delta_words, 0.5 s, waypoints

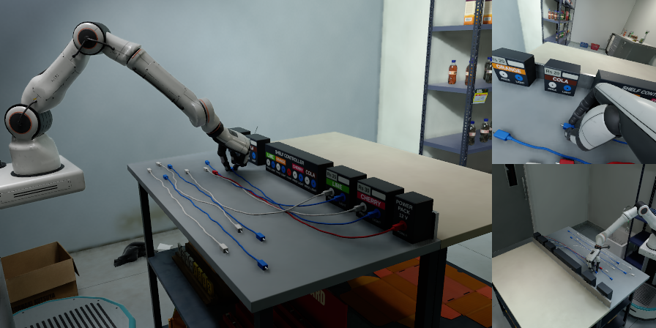R -71 471 1592, -13 93 35, 96 3 27, 0, tips 22 51 176, 23 81 178, 9 62 100, -14 57 89, -30 57 80. Base. Camera 492, -1 28 96, 100 4 0

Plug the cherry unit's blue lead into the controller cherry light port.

R right 7 up 40 near 14 cw 1t501506499i501495498m500501492r499501493l500502495 B500501500
